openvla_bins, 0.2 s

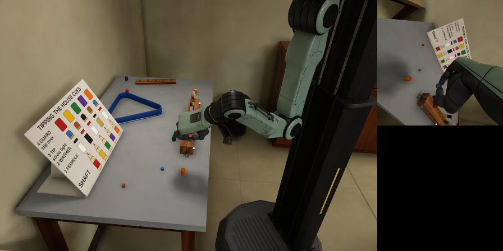R 4 47 1032, -4 42 91, -100 -3 -2, 1, tips 22 40 129, 24 68 130, 8 53 81, -14 50 72. Base. Camera 767, 1 -83 -55

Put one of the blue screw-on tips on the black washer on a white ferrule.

128 128 128 128 128 128 0 128 128 128 128 128 128 128 128 128 128 128 128 128 128 110
